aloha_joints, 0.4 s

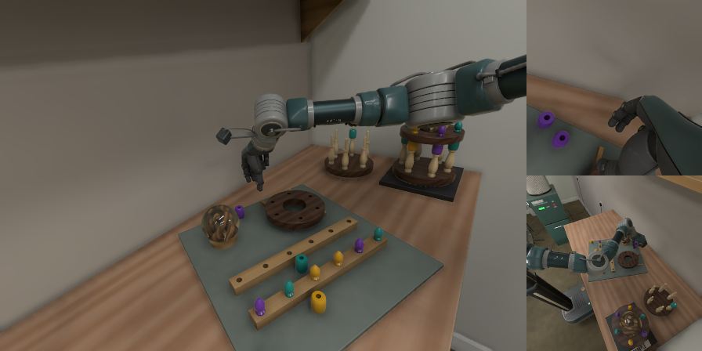R joints 64 27 -67 68 -150 76 -110, 713 -169 98, -1 0 -100, 87 -50 -1, 46, tips 15 16 125, 24 77 126, 7 77 125, -10 40 66, -21 39 60. Torso joints 793. Base. Camera 300 300 421, 57 -70 -44, -80 -60 -9
[1.111, 0.466, -1.164, 1.182, -2.616, 1.330, -1.921, 0.48, 0.015, 0.016, 0.125, 0.024, 0.077, 0.126, 0.007, 0.077, 0.125, -0.010, 0.040, 0.066, -0.021, 0.039, 0.060, 0.793, 0.000, 0.000, 0.000]

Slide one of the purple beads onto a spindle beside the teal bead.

[1.151, 0.333, -1.282, 1.027, -2.583, 1.222, -1.898, 0.48, 0.015, 0.016, 0.125, 0.024, 0.077, 0.126, 0.007, 0.077, 0.125, -0.010, 0.040, 0.066, -0.021, 0.039, 0.060, 0.793, 0.000, 0.000, 0.000]
